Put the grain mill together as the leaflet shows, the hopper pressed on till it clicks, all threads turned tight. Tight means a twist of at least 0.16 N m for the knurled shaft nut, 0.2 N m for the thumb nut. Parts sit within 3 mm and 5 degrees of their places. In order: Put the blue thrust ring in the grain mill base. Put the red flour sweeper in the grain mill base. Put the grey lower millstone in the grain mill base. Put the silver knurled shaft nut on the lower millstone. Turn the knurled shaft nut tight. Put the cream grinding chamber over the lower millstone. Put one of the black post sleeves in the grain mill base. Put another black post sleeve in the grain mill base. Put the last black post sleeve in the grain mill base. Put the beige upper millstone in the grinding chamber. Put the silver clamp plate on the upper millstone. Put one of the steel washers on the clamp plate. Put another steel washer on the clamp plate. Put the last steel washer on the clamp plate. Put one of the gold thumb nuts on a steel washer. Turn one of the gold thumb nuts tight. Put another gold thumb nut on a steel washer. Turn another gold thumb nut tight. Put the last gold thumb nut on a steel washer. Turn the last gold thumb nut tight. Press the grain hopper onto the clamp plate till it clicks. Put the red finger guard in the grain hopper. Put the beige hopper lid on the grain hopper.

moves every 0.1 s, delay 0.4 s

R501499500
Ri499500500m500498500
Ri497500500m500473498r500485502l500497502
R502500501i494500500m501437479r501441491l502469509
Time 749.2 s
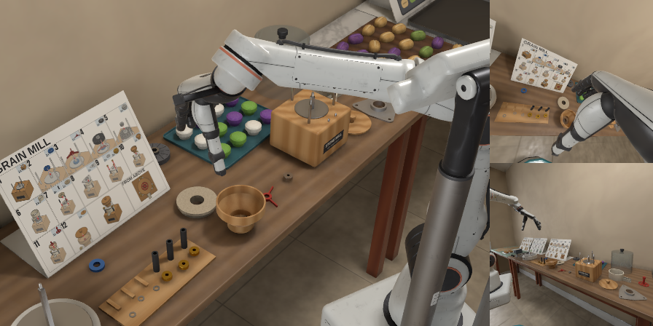C539 R480712524500600500454500589136t521485675i530648677m506649678r482650673l460647646e602670491

Ri493500499m502424446r502417458l509424494
Rm503447440r503432425l510415454
Rm502479459r502471436l506448436
Rm501496485r501495468l501487452
Rm500499491l500501483
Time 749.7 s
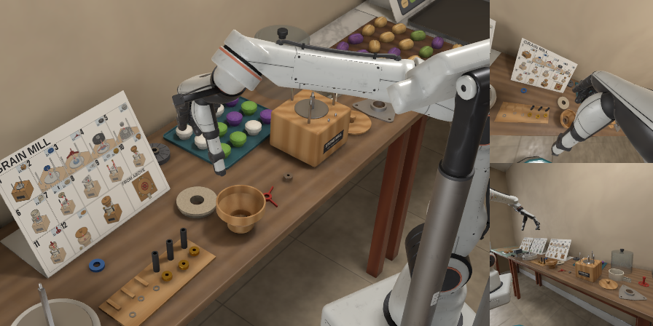C539 R480713524501600500454500589109t521484675i524647677m507582652r483586659l464606654e601670491

Ri500501500m500500493r501500497l501502492
R497504501500497500500t500506501i500496500
R491511502500491500500t500511501i500490500
R485519504500486501500t500514501i500488500
R481524506500483501500t500513500i500489500
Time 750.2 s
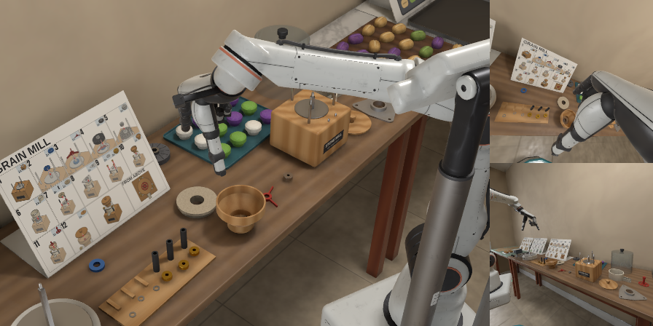C539 R480713524501600500454500589097t521484675i522643678m509562607r486557595l469554588e601670491

R477527506500482501500t500512500i500488500
R474526507500482502500t500512500i500488500
R471526508499481502500t500513500i500489500
R469526508499481502500t500512500i500488494
R465527509500481502500t500509498i500488487
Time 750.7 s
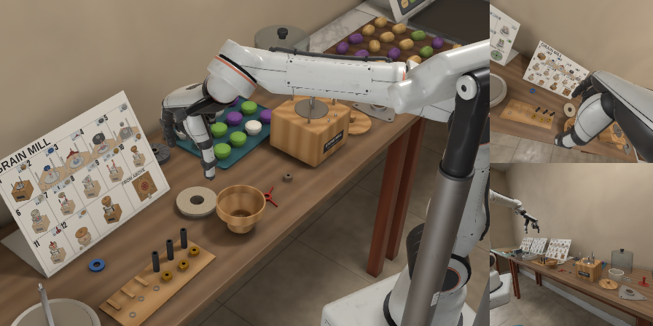C539 R473722526502600501435501576072t522502677i522628678m509562605r486557594l470556585e600670491

R461526511500482503500t500509493i501488480
R457525512500483503500t500510485i500497491
R453523513500484502500t501508485i501497492
R452522513500485502500t500503491
R452522513499485503500t500503495i500499500
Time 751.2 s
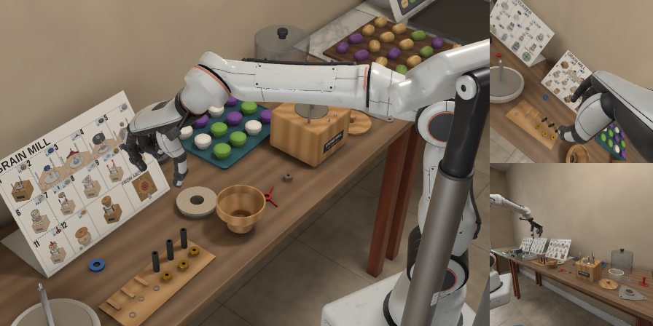C539 R453738530502600500411502545040t522522674i522604664m509562605r486557594l470556585e584671495

R455526512499484503500t500504498i500499501m500500498r499500499l500500498
R459530511500484502500t500501496i500500499m500500501r499500500l500499500
R466535509500487502500t500499502i500499499m500500501l501500500
R474538508500493503500t500502501i500497498m500500498r500501498l501500499
R482540505t501505499i501494497m500499495r500500496l501501496
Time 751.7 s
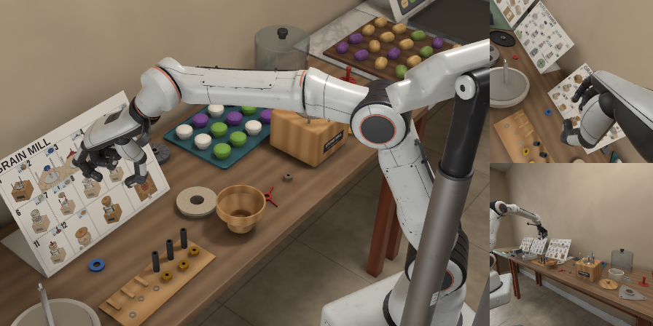C539 R427751537502600500401502516029t522532658i523601659m509562605r486557593l470556584e558681505

R489543502t501506497m500500495r500500496
R495543501t501498497i500503501m500500503r500500502l500500502
R499544500r500500503l500500503
R500545500500500501500r500500503
R501545500l500500501
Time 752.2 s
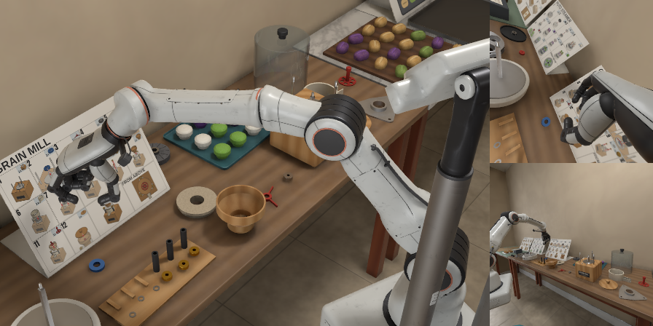C539 R413773540501600500400501503021t523536657i524595654m509561601r486557590l470556581e543693511

R502543500r500500501
R502540499
R501533499
R501525499
R501514500
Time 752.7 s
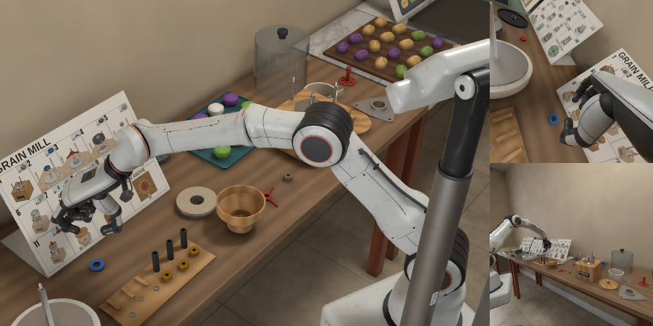C539 R413797540501600500400501503028t523532655i524600657m509562605r486557593l469556584e538698513

R501505500
hold
R502499499
hold
hold
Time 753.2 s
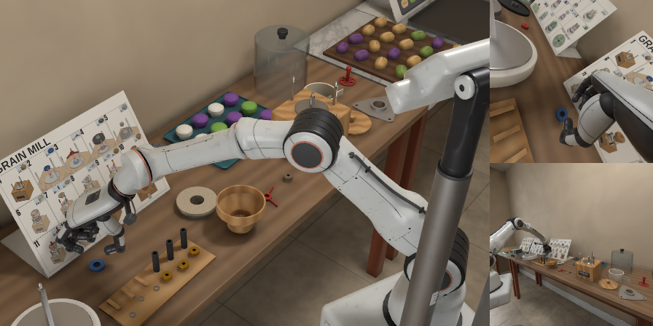C539 R413809540500600500400500503028t524532655i524600657m509562605r486557594l469556584e535702514

hold
hold
hold
R502498500
R502497499
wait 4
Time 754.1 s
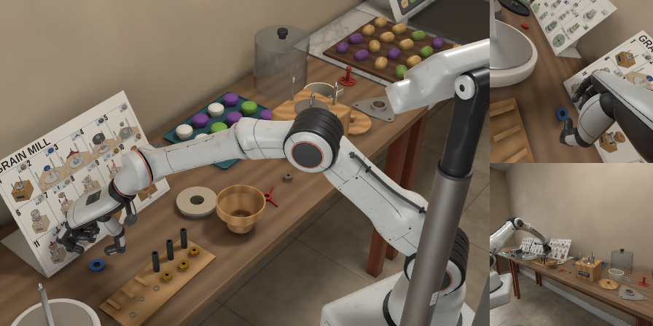C539 R413809540500600500400500503028t524532655i524600657m509562605r486557594l469556584e536702514

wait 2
R502508500
R502517500
R502520500
R501516499
R502515499
R502513500
R501507500
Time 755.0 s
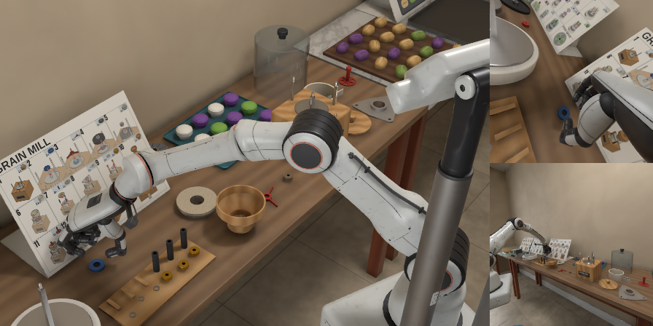C539 R413814540500600500400500503028t524532655i524600657m509562605r486557594l469556584e534704514

hold
Ri499502501
hold
Rt500501500
R502497500
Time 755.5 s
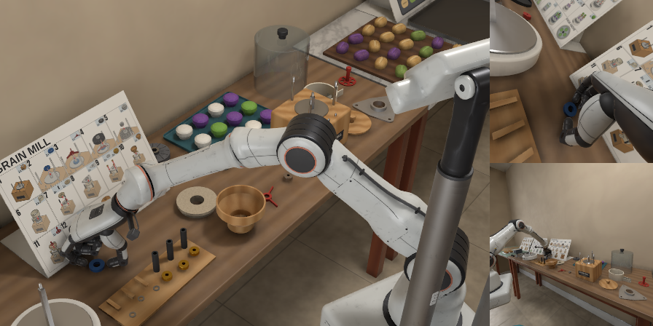C539 R413820540500600500400500503027t524532655i524599656m509562605r486557594l469556584e532706515

R502494500t501506500i500498501
R501494500t501507500i501495500
Ri501496500
Rt500503500i501495500
Rt500502500i501495500
Ri500495500
Rt500502500i500495500
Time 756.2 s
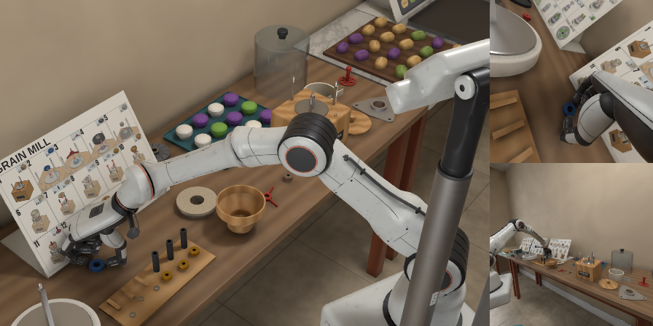C539 R413819540500600500400500503020t524538655i524597657m509562605r486557594l469556584e533705514

Rt500503500i500499500
Rt500500499i500498499m500500499r500500499
Rt500502498i501496498m500500496r500501497l501500497
Rt500504497i501494497m500499495r500500496l501501496
R501495499m500500495r500500496
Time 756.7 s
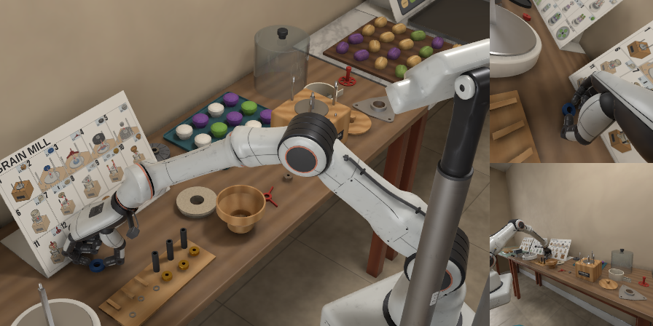C539 R413819540500600500400500503015t524540655i525591657m509562605r486557594l469556584e533705514

R501491499t501507498i501493498m500500495r500500496l501501496
R501487500m500500496r500500496
R502486500m500500496r500501496l501501497
R502483500m500500496r500501496l500501497
R501483500m500500496r500501496l500501497
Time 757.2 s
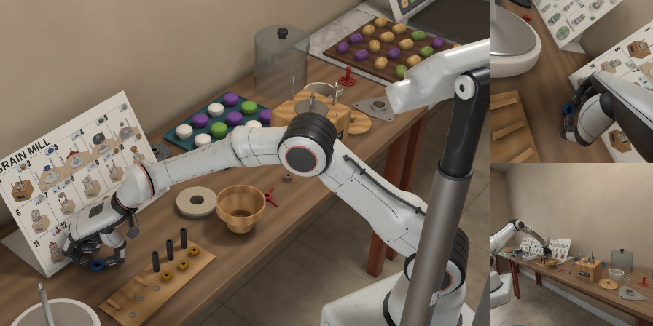C539 R413818540500600500400500503015t524540654i525591656m509561600r486557590l470557581e533705514

R501488500m500500496r500501496l500501497
hold
Rm500502498r499502498l500501498
hold
R501496499
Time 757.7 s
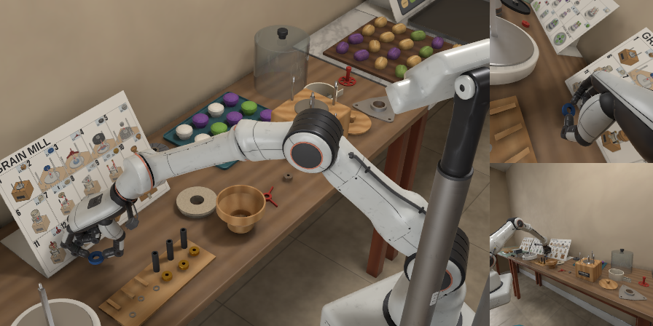C539 R413810540500600500400500503015t524540655i525590657m509561593r486558583l470558575e535702514

R501483500m500501499r500502499l500500499
R502469501
R505459505
R509458509
R514462515
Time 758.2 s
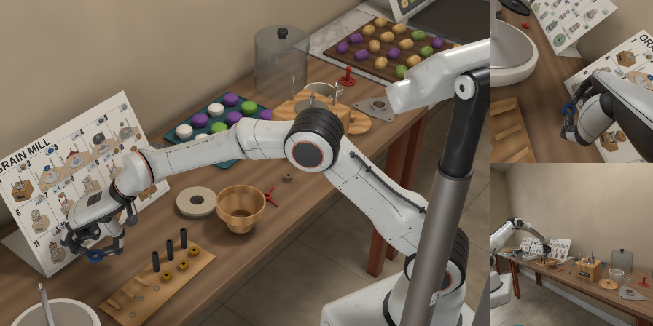C539 R413809540500600500400500503016t524540655i525590657m509563590r486560580l469560573e536702514

R518466521
R523474526500501500500
R526480531500502500500
R528486534500502499500
R529490535500502499500
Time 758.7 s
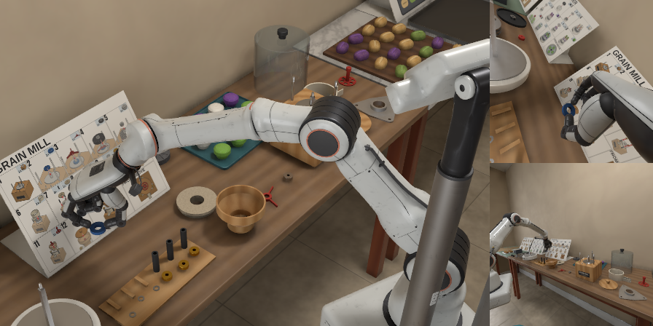C539 R417789545499600500400499503016t524540655i525590657m509564589r486561580l469560572e542695513

R530492535500502499500
R529492534500502499500
R529493535500502499500
R530493535
R530494535500501500500
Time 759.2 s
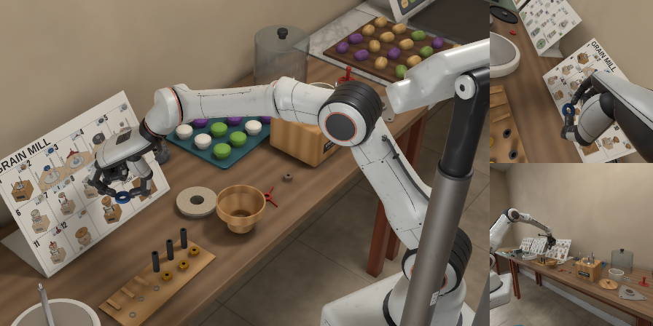C539 R433780564499600500400499507016t524540655i525590657m509564589r486561580l469560572e553688518

R530493534500502500500
R530492533500502499500
R531492534501502499500
R532493533
R532493532500502499500
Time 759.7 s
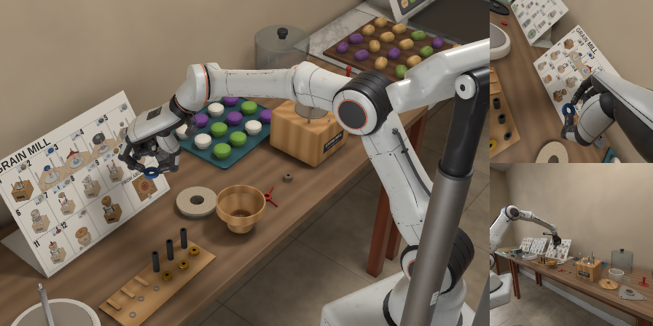C539 R448777583499600500400499510016t524540655i525590657m509564589r486561580l469560572e560686523

R533493532500502499500
R534493532500502500500
R534493531500502500500
R534492530
R535493529501502499500
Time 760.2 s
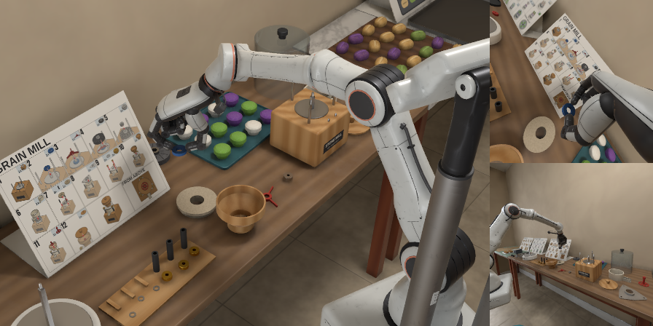C539 R465774601500600500401500513016t524540655i525590657m509564589r486561580l469560572e567685528

R536493529
R536493528500502500500
R536493528500502500500
R536493526
R537493526500502500500
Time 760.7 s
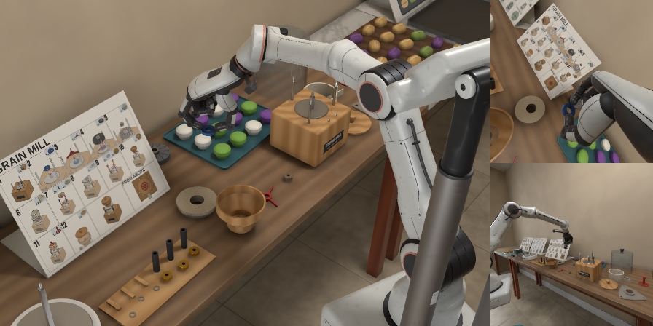C539 R483770618499600501401499516016t524540655i525590657m509564589r486561580l469560572e573685532

R538494526
R538494525500502499500
R538493524
R538493523501501500500
R539493524501502500500
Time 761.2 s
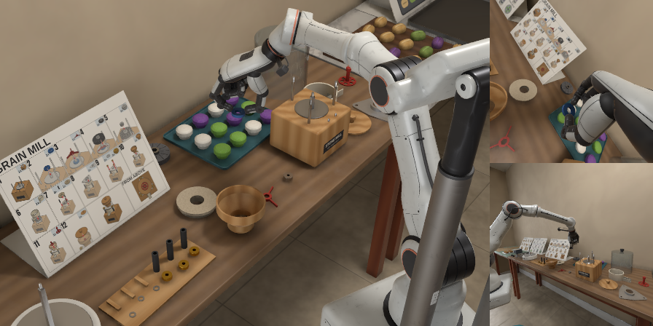C539 R501767631498600501402498519016t524540655i525590657m509564589r486561580l469560572e578685537

R538494524
R538493524500502500500
R538494524500502500500
R539493524
R538494523500502499500
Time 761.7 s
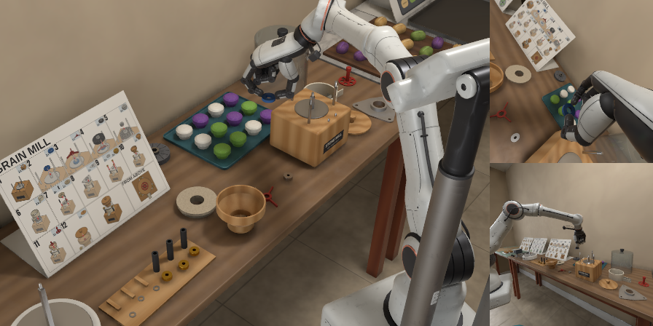C539 R521764645498600502402498522016t524540655i525590657m509564589r486561580l469560572e584687542

R535495521
R530498518500502500500
R522504513
R516510509
R508516505
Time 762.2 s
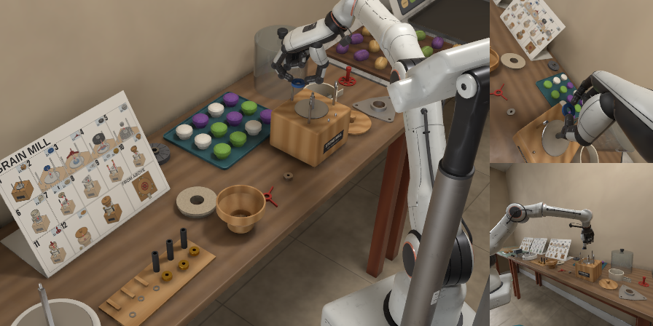C539 R544761659498600502403498525016t524540655i525590657m509564589r486561580l469560572e592694552

R504518502
R501512500
R501503499501500500500
hold
hold
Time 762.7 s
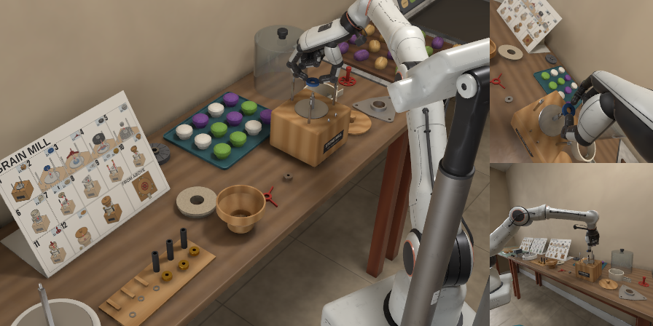C539 R551766664498600501404497526016t524540655i525590657m509564589r486561580l469560572e594698556

hold
hold
R499499498
R498499498
hold
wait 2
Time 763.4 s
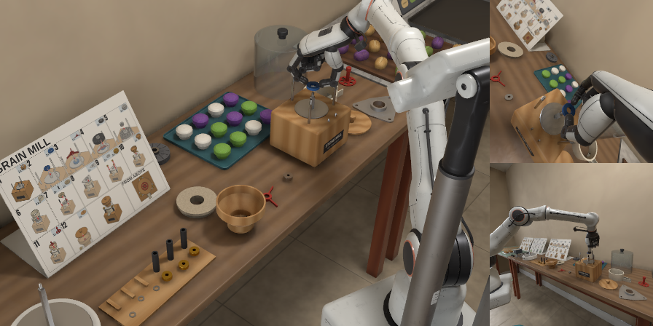C539 R551768664498600502404497526016t524540655i525590657m509564589r486561580l469560572e594698556

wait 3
R502505497
R503511496500500499500
R503513497
R501511498
R500511499
R500511499
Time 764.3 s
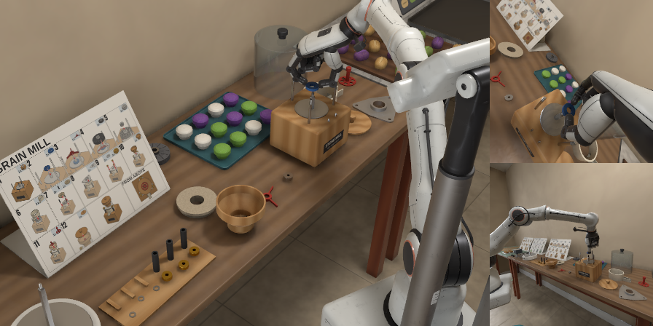C539 R551770664498600502404497526016t524540655i525590657m509564589r486561580l469560572e594698556

R500511499
R500511499500500500500
R500511499
R500511499
R500509499
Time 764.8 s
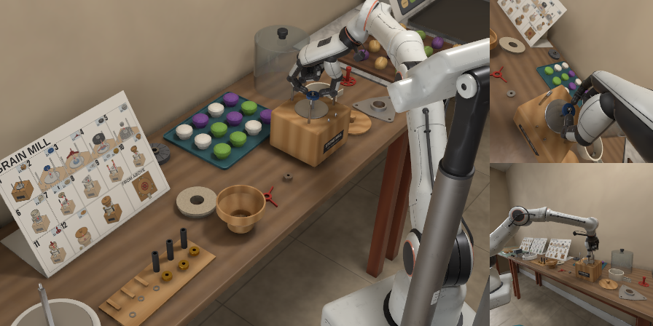C539 R551777663499600502404498526016t524540655i525590657m509564589r486561580l469560572e594698556

R500508499t502506498i501493496
R501506499
R501505499
hold
R500501499
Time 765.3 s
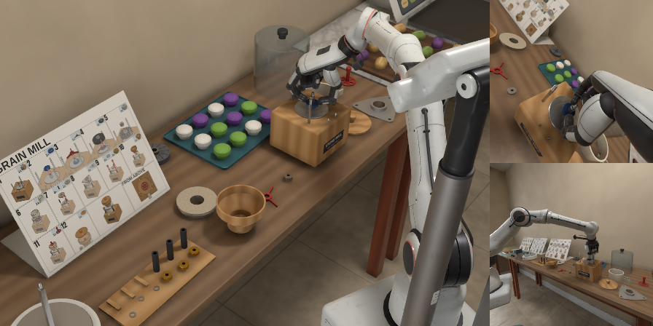C539 R551783663499600501403498526016t524540655i525590657m509564589r486561580l469560572e594699557

hold
hold
Rt500505499i501495498
Rt500502499i500498499
Rt500499500i500501500
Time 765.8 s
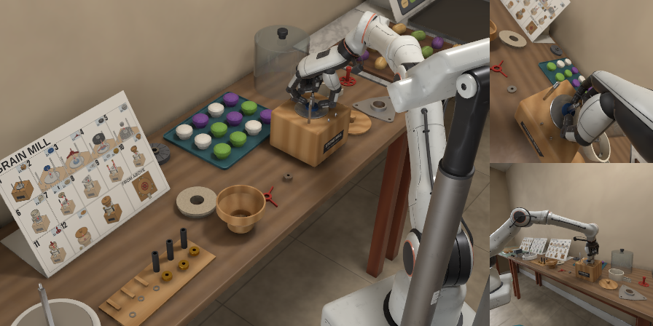C539 R551785663499600502403498526016t525539655i525590656m509564589r486561580l469560572e594700558

Rt500498500i500502500
Rt500497500i500503500
Rt499495500i499507500m500499505r500499502l500499502
Rt499497500m500498510r500497508l501497507
Rm500497511r500498506l501498505
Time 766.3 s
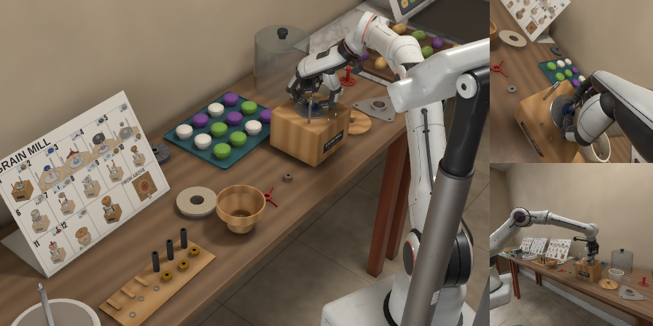C539 R551785663499600502404498526017t525539655i525590656m509564589r486561580l469560572e594700558

Rm500500508r500496506l501498508
Rm500500506r500497505l501499506
R500498499l501499505
R500492499m500500503r500500503
R500485499r500501502
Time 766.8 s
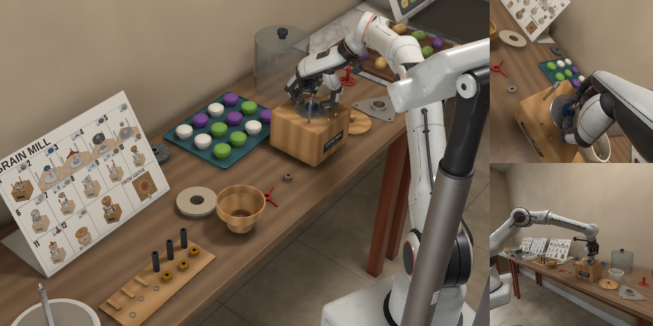C539 R551785663499600502404498526024t524534655i524598656m509561601r486558587l469557579e594700558

R501476499r500501502l500500501
R501471499r500501502
R500467499
R500470499
R500475499
